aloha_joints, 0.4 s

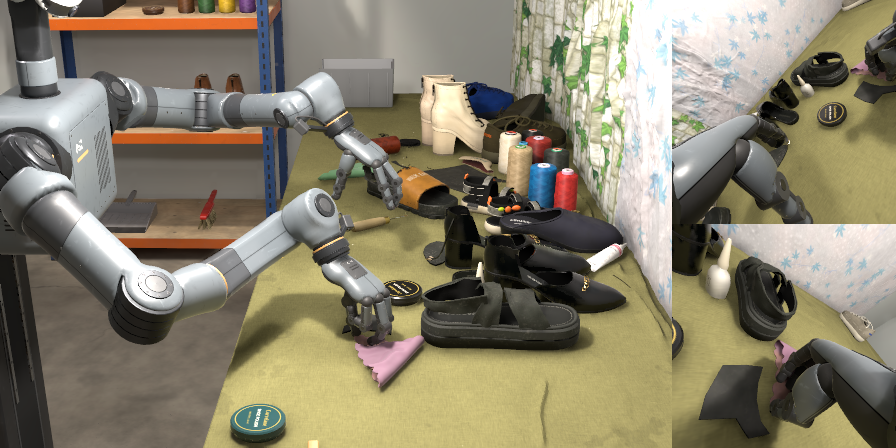R joints 46 37 -57 101 22 -99 96, 608 -127 757, -1 -1 -100, 81 -59 0, 24, tips 17 26 124, 25 67 125, 6 67 124, -13 40 67. L joints 39 65 -33 118 59 -71 33, 595 204 877, -1 0 -100, -94 34 1, 96, tips 17 13 122, 29 -106 123, 6 -107 125, -13 -40 66. Torso joints 516. Camera 657 -1593 1538, -6 93 -37, 100 6 -2
[0.676, 1.138, -0.575, 2.055, 1.026, -1.238, 0.570, 1.00, 0.017, 0.013, 0.122, 0.029, -0.106, 0.123, 0.006, -0.107, 0.125, -0.013, -0.040, 0.066, 0.808, 0.654, -1.002, 1.764, 0.385, -1.722, 1.676, 0.25, 0.017, 0.026, 0.124, 0.025, 0.067, 0.125, 0.006, 0.067, 0.124, -0.013, 0.040, 0.067, 0.516]

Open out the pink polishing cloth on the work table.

[0.678, 1.136, -0.577, 2.051, 1.026, -1.238, 0.568, 1.00, 0.017, 0.013, 0.122, 0.029, -0.106, 0.123, 0.006, -0.107, 0.125, -0.013, -0.040, 0.067, 0.803, 0.651, -1.001, 1.754, 0.391, -1.710, 1.675, 0.17, 0.017, 0.032, 0.124, 0.025, 0.062, 0.125, 0.006, 0.063, 0.124, -0.013, 0.040, 0.066, 0.516]
